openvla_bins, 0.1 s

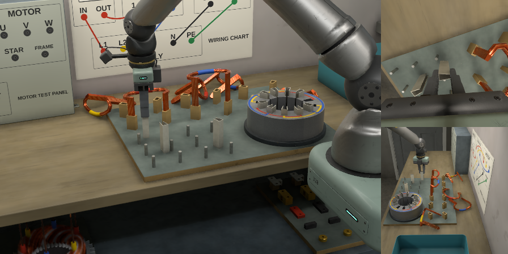R -116 -43 1601, 2 91 42, -11 -41 90, 22. Base. Camera 1532, -2 -91 -42

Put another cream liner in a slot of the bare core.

129 117 123 128 136 132 46 128 128 128
